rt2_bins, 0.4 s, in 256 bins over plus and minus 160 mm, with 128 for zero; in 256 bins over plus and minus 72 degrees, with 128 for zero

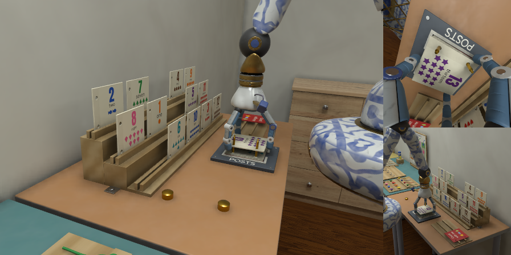R 386 1 43, -1 0 -100, 100 0 -1, 112, tips 0 -65 148, 56 31 147, -56 31 147. Base. Camera 277 701 301, 34 -89 -31, -93 -37 5

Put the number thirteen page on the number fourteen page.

0 128 128 117 128 128 128 50 128 125 128 137 130 127 119 130 127 128 128 128
